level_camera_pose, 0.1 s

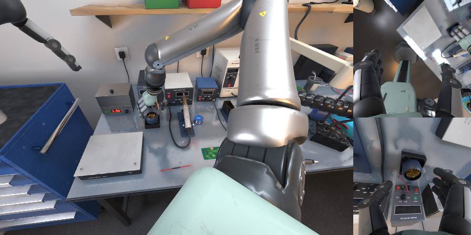R -118 448 540, -18 94 28, -91 -6 -41, 89, tips 0 -53 145, 23 53 147, 0 53 147, -23 53 147. L -274 125 252, 0 100 0, 62 0 78, 126, tips 0 76 145, 23 -74 147, 0 -74 147, -23 -74 147. Camera 561, 0 68 74, 100 0 0
R470612385482594528409494459089t500500500i500500500m500500500r500500500 L432531313500600500562500578126t500500500i500500500m500500500r500500500

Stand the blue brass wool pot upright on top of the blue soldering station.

R469618387481594528409494459070t500509500i500489500m500489500r500489500
